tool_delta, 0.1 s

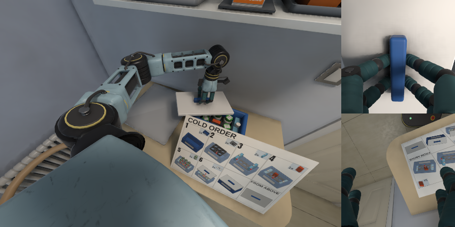R 395 236 -52, 0 100 0, -70 0 72, 112, tips 19 -66 131, 19 66 131, -19 66 131, -19 -66 131. L 171 435 418, -2 100 -4, 5 -4 -100, 13, tips 19 14 129, 19 -15 130, -19 -15 130, -19 14 130. Base. Head 46 53. Camera 624, 0 80 60, 100 0 0

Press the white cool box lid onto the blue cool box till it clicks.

R500500500500500500500 L548534499499498536487t500476487i500537476m500537476r500463475 B500500500 E500500
